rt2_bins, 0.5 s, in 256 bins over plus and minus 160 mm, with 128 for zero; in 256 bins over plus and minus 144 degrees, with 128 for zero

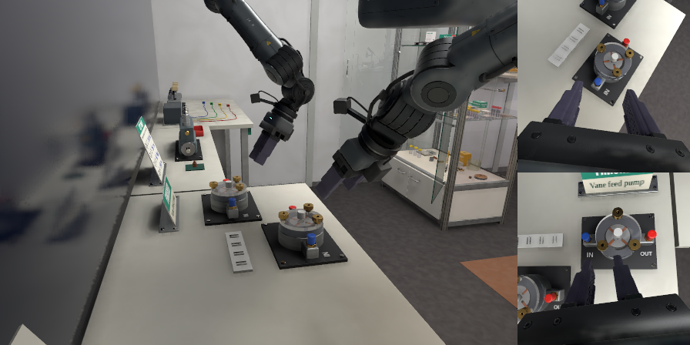R 319 -212 1001, 54 -6 -84, -11 -99 0, 29. L 315 129 1036, 11 -62 -78, -98 -18 0, 60. Base. Camera 742 680 1299, -41 -85 -33, -90 43 -1

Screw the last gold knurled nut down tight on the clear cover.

0 128 128 128 128 128 128 175 129 131 128 127 128 129 94 128 128 128
